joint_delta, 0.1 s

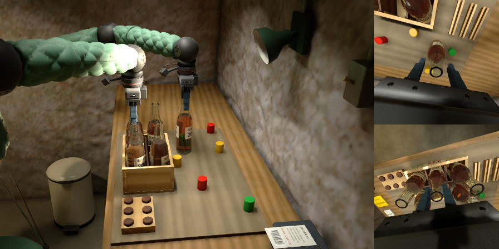R joints -42 133 51 118 117 -76 61, 658 -232 228, 0 0 -100, 7 100 0, 28. L joints 103 14 -92 77 -79 94 -121, 861 -96 217, 0 0 -100, 7 100 0, 55. Torso joints 522. Camera 582 -1369 756, 20 88 -43, 98 -21 3

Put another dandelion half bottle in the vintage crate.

R500500500500501500500513 L500499500498500500499460
